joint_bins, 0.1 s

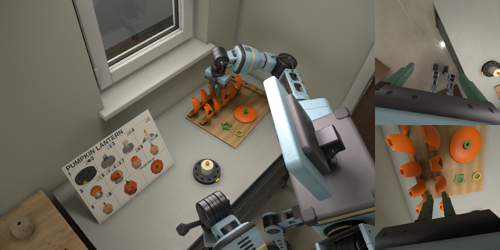R joints 111 95 -65 101 -88 102 -42, 385 -581 187, 3 -2 -100, -75 66 -4, 22. L joints 152 37 -95 96 -65 100 -119, 494 179 307, 0 0 -100, 0 -100 0, 110. Torso joints 336. Base. Camera 574 527 1262, -3 -64 -77, -100 5 -1

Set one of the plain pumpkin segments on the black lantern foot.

126 128 127 128 128 125 128 51 128 128 128 128 128 128 128 255 128 128 128 128
